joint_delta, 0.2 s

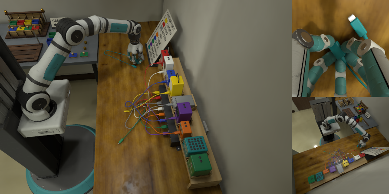R joints -38 45 71 -2 64 -99, 581 404 16, 2 -2 -100, -74 67 -3, 22, tips 0 -28 147, 15 -5 147, 8 12 146, -8 11 147, -14 -4 147. Torso joints 470. Base. Camera 509 -632 906, 9 62 -78, 99 -13 1

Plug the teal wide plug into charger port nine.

R500496501503504498485t500505499i494502497m497496498r503496497l506502497 B500500500
